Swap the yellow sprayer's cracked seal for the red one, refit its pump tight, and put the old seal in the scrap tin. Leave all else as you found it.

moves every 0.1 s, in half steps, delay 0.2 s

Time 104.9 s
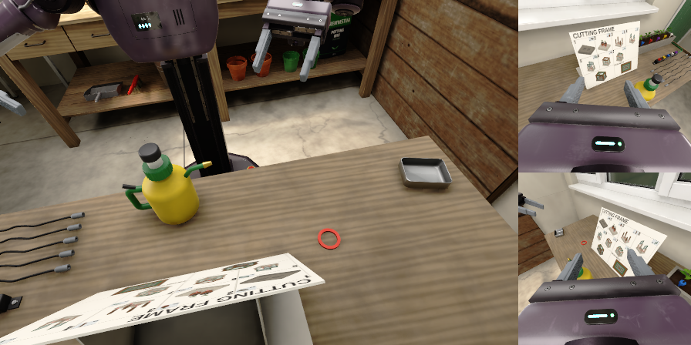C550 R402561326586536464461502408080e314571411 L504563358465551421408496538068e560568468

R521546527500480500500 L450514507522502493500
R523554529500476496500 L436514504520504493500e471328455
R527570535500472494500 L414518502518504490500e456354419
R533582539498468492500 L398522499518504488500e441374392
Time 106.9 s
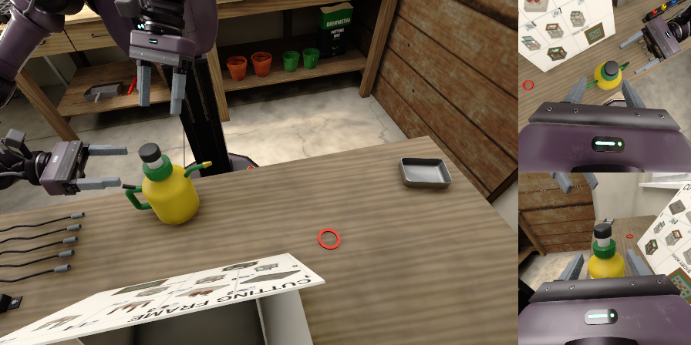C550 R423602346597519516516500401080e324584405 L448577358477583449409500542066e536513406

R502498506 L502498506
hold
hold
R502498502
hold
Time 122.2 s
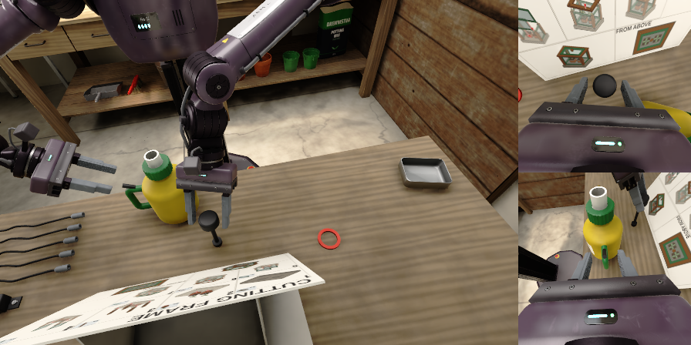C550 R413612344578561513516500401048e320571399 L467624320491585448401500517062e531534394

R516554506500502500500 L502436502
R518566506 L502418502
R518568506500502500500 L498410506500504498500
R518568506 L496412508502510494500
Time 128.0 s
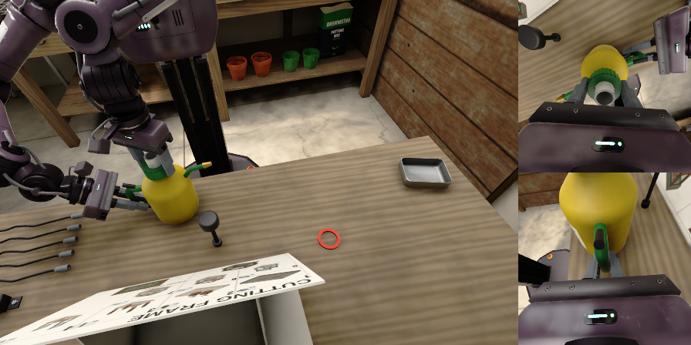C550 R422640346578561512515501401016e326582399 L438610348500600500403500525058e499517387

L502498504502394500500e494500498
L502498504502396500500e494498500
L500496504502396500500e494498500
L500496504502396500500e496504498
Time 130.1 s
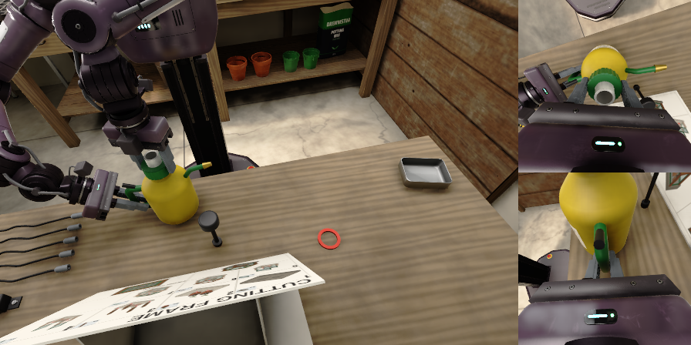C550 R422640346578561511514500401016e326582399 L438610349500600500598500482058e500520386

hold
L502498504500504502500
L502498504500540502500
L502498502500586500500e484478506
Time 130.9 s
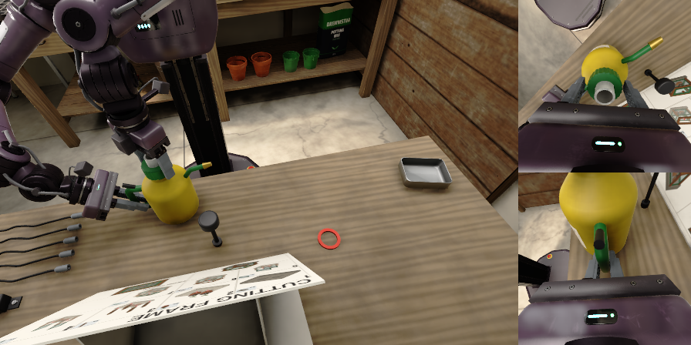C550 R422640346578561512514501401016e326582399 L438609349500600500575500434071e498516387

L502498504498614500500
L502498502500614500500
L502498502500614500500e476472513
L502498502500614502500
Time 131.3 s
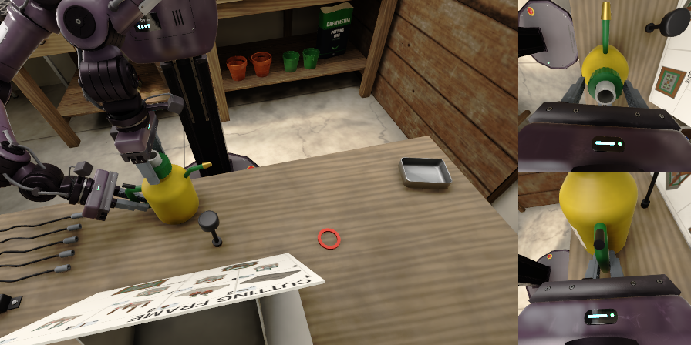C550 R422640346578561511514501401016e326582399 L438610349500600500496500400071e495509390

L502498504500614502500e474472517
L502500504500614500500
L502498502498614500500e482488508
L502498502500612502500e496500500
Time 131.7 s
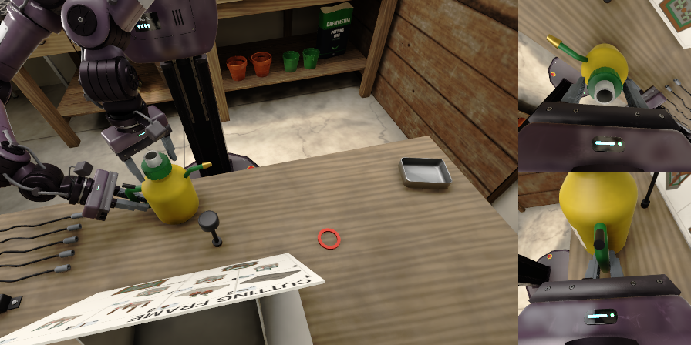C550 R422640346578561512514501401016e326582399 L438610349500600500421500439071e490502394

L502500502500612502500e500506496
L502498502500614500500e500506496
L502498502500614500500e498504496
L502500502500614502500e498504498
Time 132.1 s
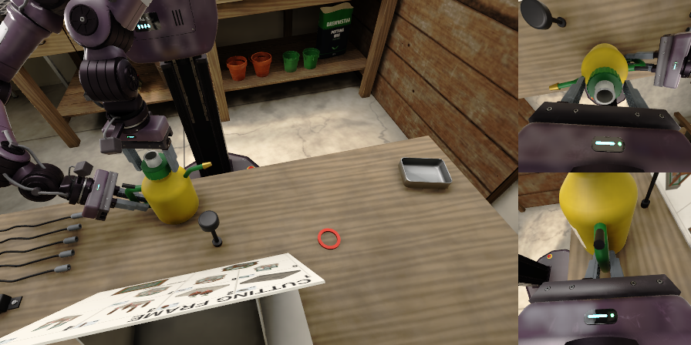C550 R422640346578561512514501401016e326582399 L438610349500600500402500521071e488500395

L502500504500616502500e498504498
L502498504498616500500e496502498
L502498502498614500500e496502498
L502498502500610500460e496504498
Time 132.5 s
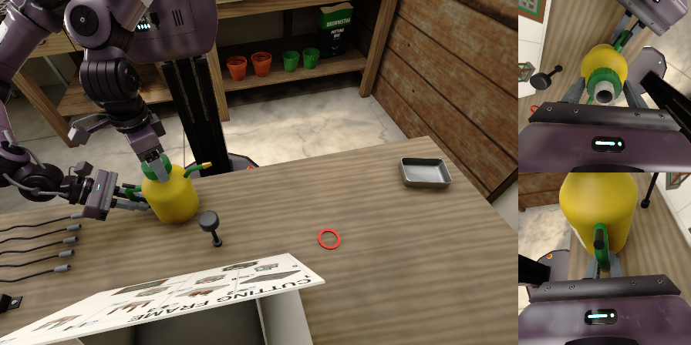C550 R422640346578561512514501401016e326582399 L438610349500600501454499589071e488501395

L502498502500574500460
L500498502500528502460e500506496
L500498502500506502500
L502498502
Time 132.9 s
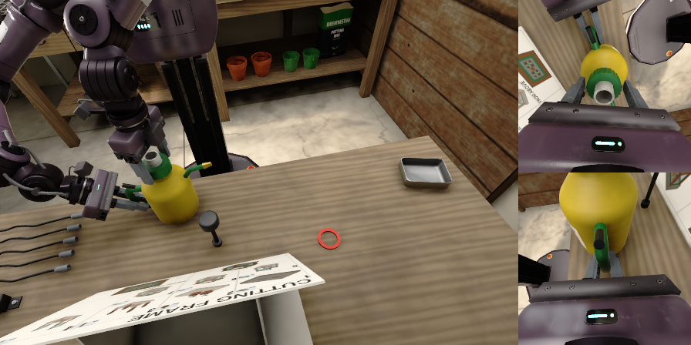C550 R422640346578561512514501401016e326582399 L438610349500600500527500596071e488500396

L504498504500500500460
L502498504500496498490
L502498502500458498490
L502498502500412500490
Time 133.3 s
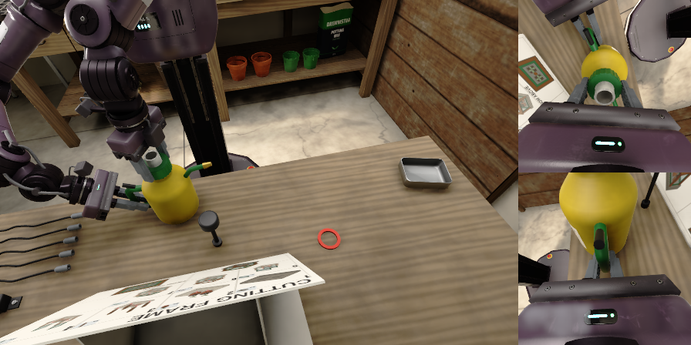C550 R422640346578561512514500401016e326582399 L438609349499600500529500596058e488501395

L504498502500390500500
L504498504500384500500
L502498504502382500500
L502498504502382500500
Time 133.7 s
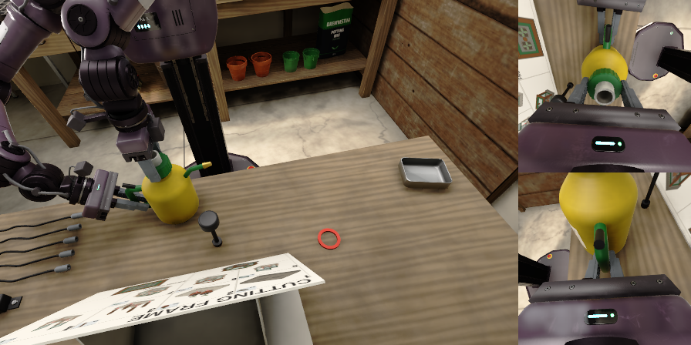C550 R422640346578561512514501401016e326582399 L438609348500600500475500597058e492505393

L502498504502384500500
L502498504502384500500
L502498504502384500500e504528488
L502498504502384500500
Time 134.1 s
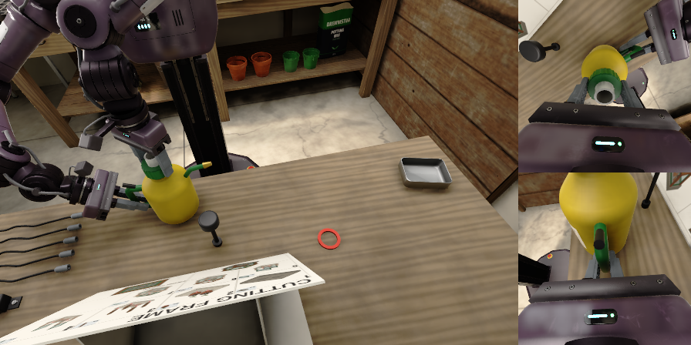C550 R422640346578561512515501401016e326582399 L438609348500600499409500540058e497512389

L500498504502382500500e498514494
L500498504502382500500e494498500
L500498504502384500500e496504498
L500498504502384502500e498504498
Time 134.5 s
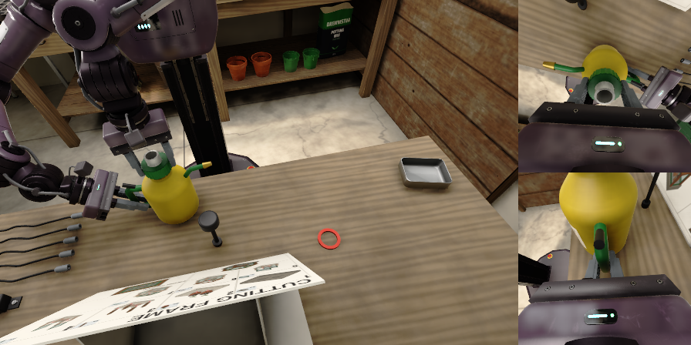C550 R422640346578561512515501401016e326582399 L438609348500600499411500454058e499517387

L500498504502384502500e496498500
L500498504502384502500e498504498
L500498504500382502500e498504498
L500498504500382502500e498502500
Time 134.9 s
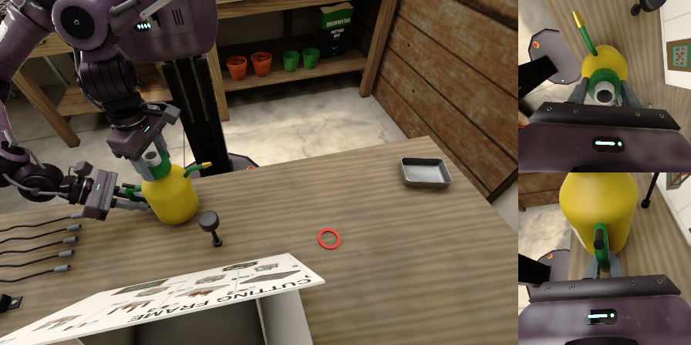C550 R421640346578561512515501401016e326582399 L438609348501600500480500402058e498516387

L500498502500384502500e498504498
L500498502500384502500e498504498
L502498502500382502500e500508496
L502498502500386500500
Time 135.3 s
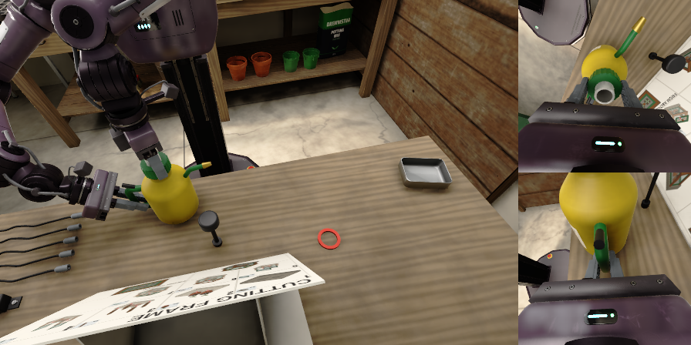C550 R421640346578561512514500401016e326582399 L438609349501600500564500423058e498516387

L502498502500424500500
L502498502500470502500
hold
hold
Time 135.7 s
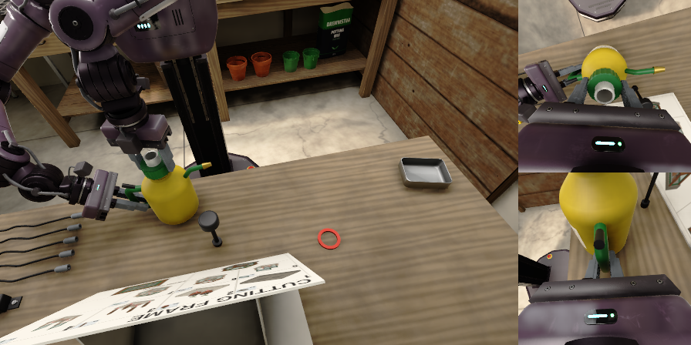C550 R421640346578561512514501401016e326582399 L438609349500600500599500490058e499519386

R502498502498500500500 L500498504500500500513
hold
hold
hold
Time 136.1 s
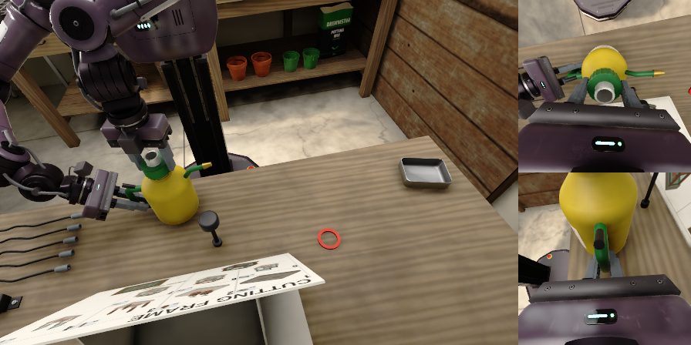C550 R422640346578561511514500401016e326582399 L438609349500600500600500492058e499520386

L504500502500504500500
L504500502500540500500e494488504
L502498502500586502500
L500498502498612502500
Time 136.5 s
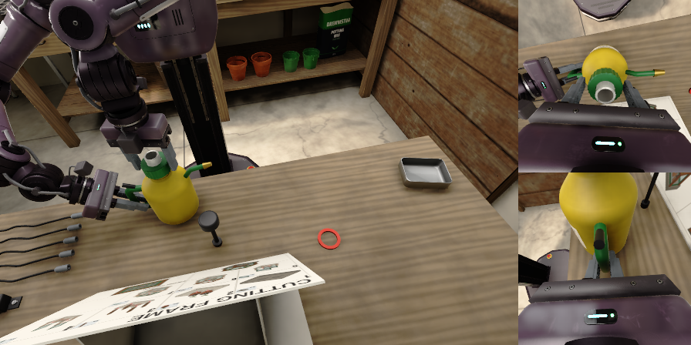C550 R422639346578561511514500401016e326582399 L438609349500600500600500491071e499519386

L502500504498616500500e482470512
L502498504500616500500
L502496502500616500500
L502498502500616500500e478470513
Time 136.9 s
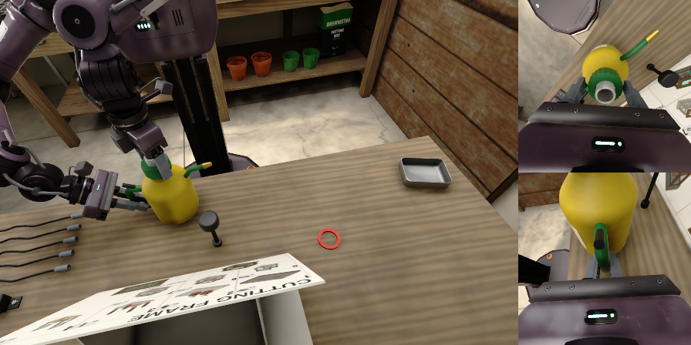C550 R422639346578561511514500401016e326582399 L438609349500600500566500425071e497514388

L502500502500616500500
L502498502500616502500e476470515
L502498504500618502500
L502498504498618502500
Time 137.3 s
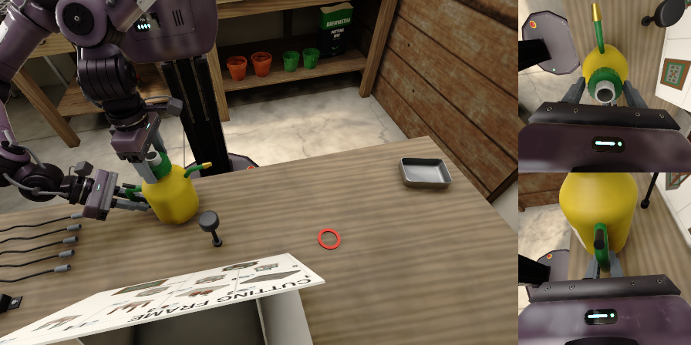C550 R422639346578561511514500401016e326582399 L438609349500600500483501401071e493507391

L500498502498616502500e472476517
L502498502500616500500e476484511
L502498502500616500500e490498502
L502500502500616502500e498502498
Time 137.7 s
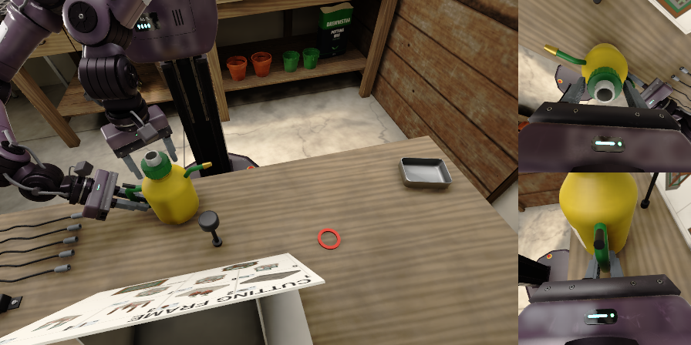C550 R422639346578561511514500401016e326582399 L438609349500600500412500452071e488500396

L502500502500616502500e498502498
L502498504498616500500e496502498
L502498504498616500500e496502500
L500498502500616500500e496504498
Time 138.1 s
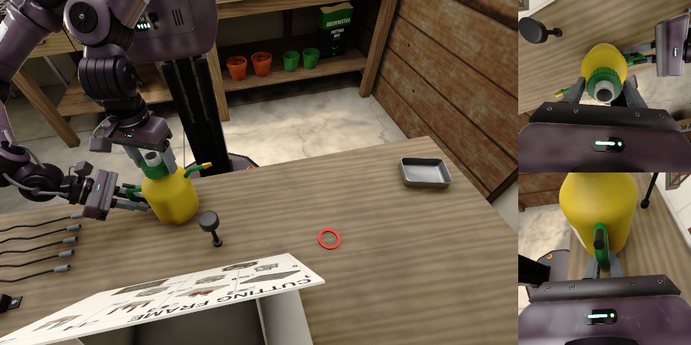C550 R422639346578561511514500401016e326582399 L438609349500600501408500539071e487499396

L502498502500616500500e498506496
L502500502500616502500e500504496
L502500502500614502460e498506496
L502498502500576500460
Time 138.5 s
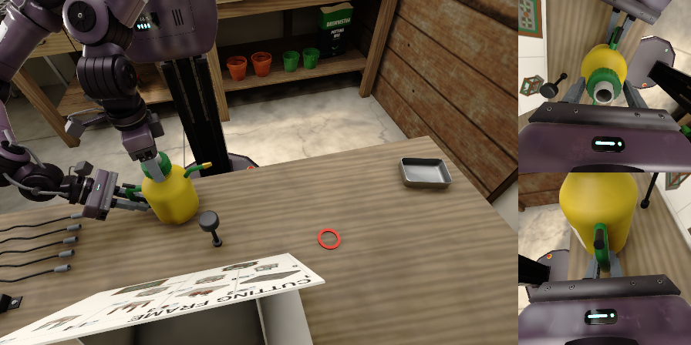C550 R422639346578561511514500401016e326582399 L438609349500600500472500596071e487499396

L502498504500530500460e498506496
hold
L502498502500500500460
L502500502500498500490
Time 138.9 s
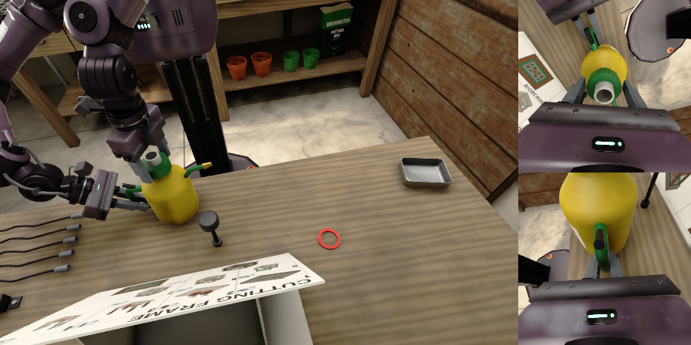C550 R422639346578561511514500401016e326582399 L438609349500600500528500596063e487499396

L502498504500496500490
L502498504500460500490
L502498502500412500500
L502498502500388500500
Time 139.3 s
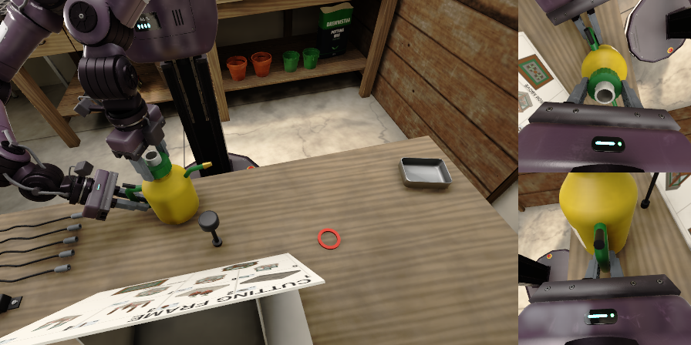C550 R422639346578561511514500401016e326582399 L438609349500600500527500596059e487499396

L502498502500384500500
L502498504500384500500
L502498504500384500500
L502498504502382500500
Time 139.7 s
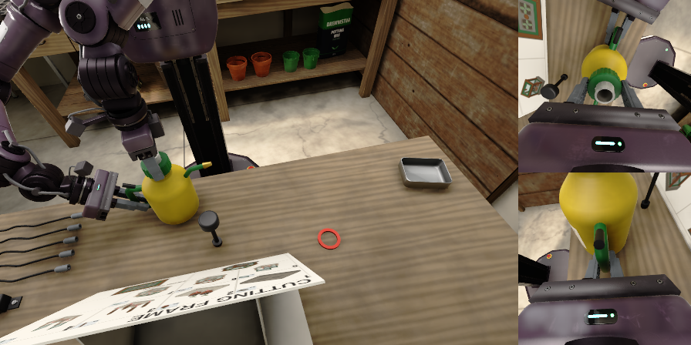C550 R422639346578561511514500401016e326582399 L438609348500600500453500588059e493505392

L502498504502382500500e506530486
L502498504502384500500
L502498504502384500500
L502498504502384500500e500522490
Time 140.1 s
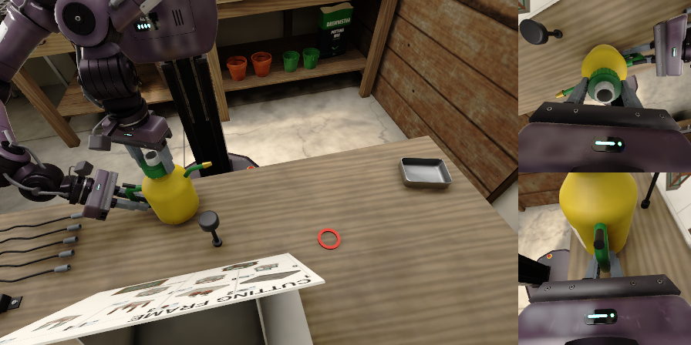C550 R422639346578561512515500401016e326582399 L438608348499600500402500518059e497512389

L502498504502382500500e494508496
L500498504502382500500e490500498
L500498504502384498500e490502498
R502498502 L500498504502384500500e492504498
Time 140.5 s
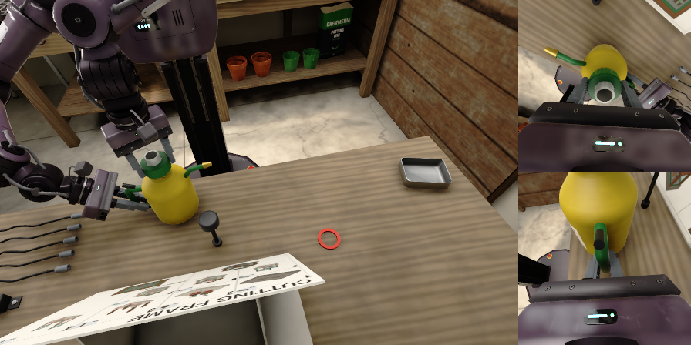C550 R422640346578561512515500401016e326582399 L438608348499600499424499435059e499516387

L502498504502382500500e494500500
L502498504502382500500e494504498
L500498504502384500500e492506496
L500498504502382500500e492498500
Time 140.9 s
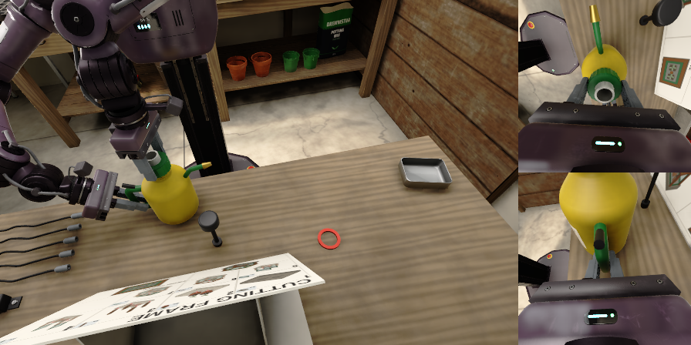C550 R422640346578561512514500401016e326582399 L438608348500600499504499400059e499516387

L500498504502382502500e498504498
L500498504502384502500e500510496
L502498502502386502500e500510496
L502498502502424502500
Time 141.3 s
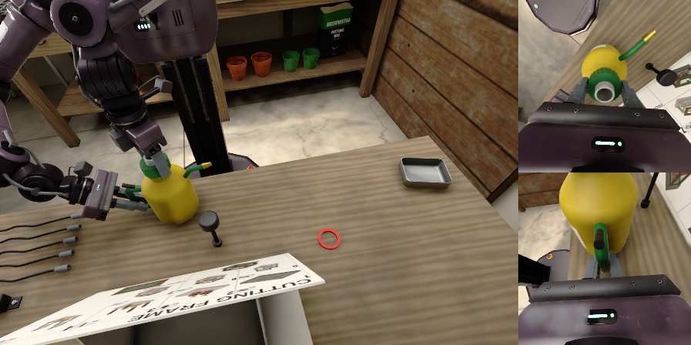C550 R421640346578561512514500401016e326582399 L438608349500600499581499441059e499516387

L502498504502470502500
hold
hold
hold
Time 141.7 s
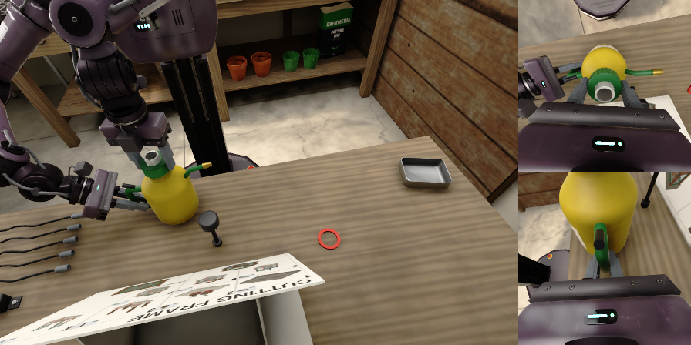C550 R422639346578561512514501401016e326582399 L438608349500600500600499493059e499517387

hold
L500498502500500502512
hold
hold
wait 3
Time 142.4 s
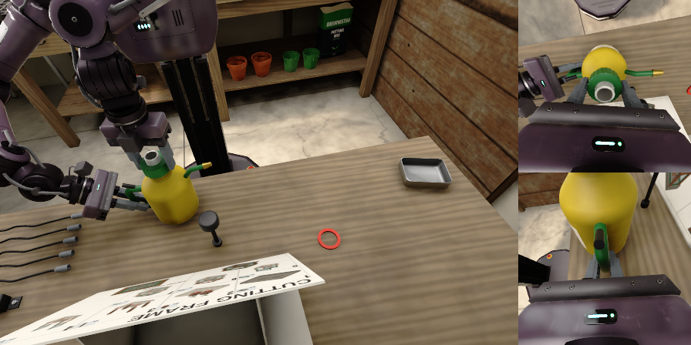C550 R422639346578561511514500401016e326582399 L438608349500600500600500493067e499517387

L502500504500518500500
L502500504500564500500
L502498504500600500500e486476508
L502498502500612500500
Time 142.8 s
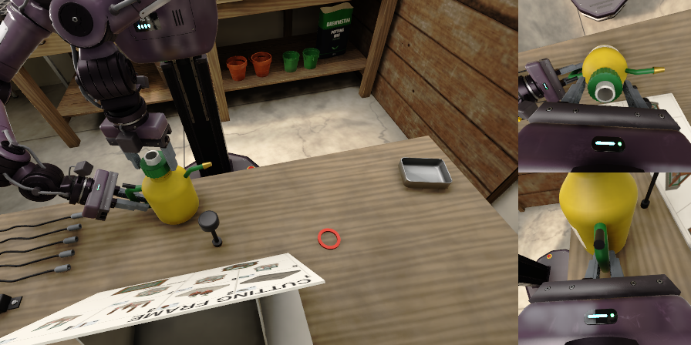C550 R422639346578561511514500401016e326582399 L438608349500600500598500481071e499517387

L502498502500614500500e482470512
L502498502500614500500
L502498502500614500500
L502500504500614502500e480472515
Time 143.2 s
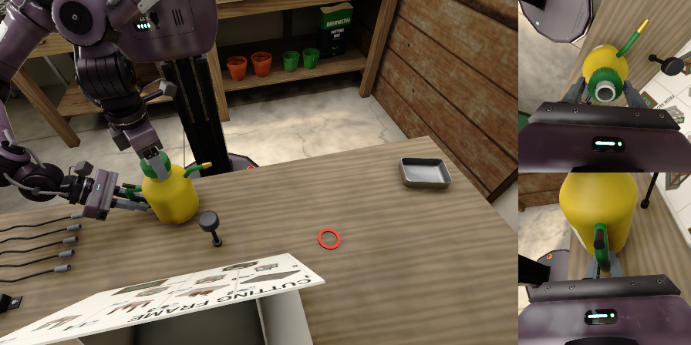C550 R422639346578561511514500401016e326582399 L438608349500600500550500414071e496511389

L502498504500612502500
L504496502498612500500
L502498502498614500500e472474517
L502500502500614500500
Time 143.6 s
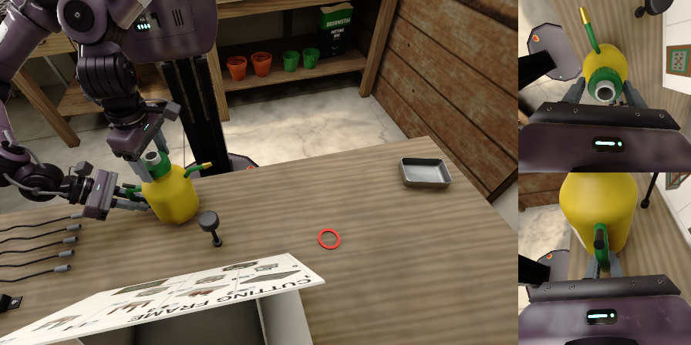C550 R422639346578561511514500401016e326582399 L438608349500600500466500406071e492504393

L502498502500614502500e484488508
L502498502500614502500e496500500
L502498504500614500500e498506496
L500498504500614500500e498506496
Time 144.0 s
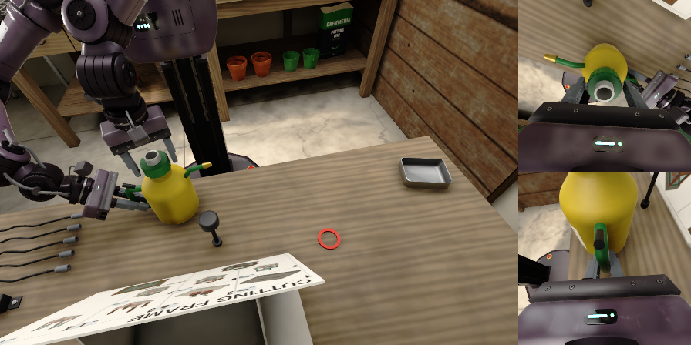C550 R422639346578561511514500401016e326582399 L438608348500600500406500466071e488499396

L500498502500612502500e500504496
L502500502500612502500e500504496
L504500502498614500500e494500500
L502498502498614500500e494500500
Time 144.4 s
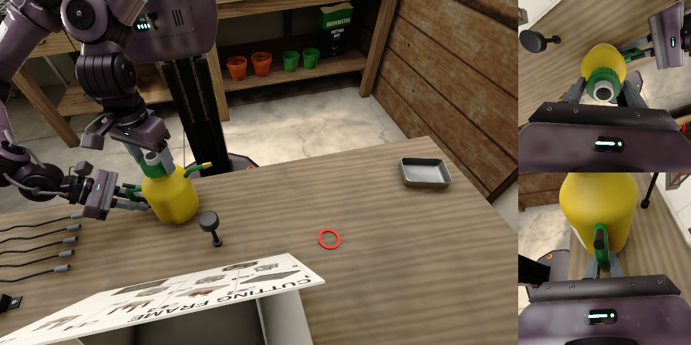C550 R422639346578561511514500401016e326582399 L438608349500600501413500550071e488499396

L500498502500614500500e496504498
L502498502500614502500e498506496
L502500504500596502460
L502498504500552500460e494500500
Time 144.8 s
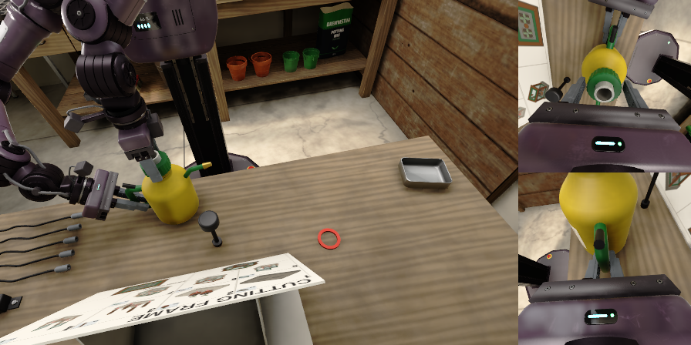C550 R422640346578561511514500401016e326582399 L438608349500600500483500598071e488499396

L502498504500514500460
hold
L502500502500500500460
L502500502500500500490
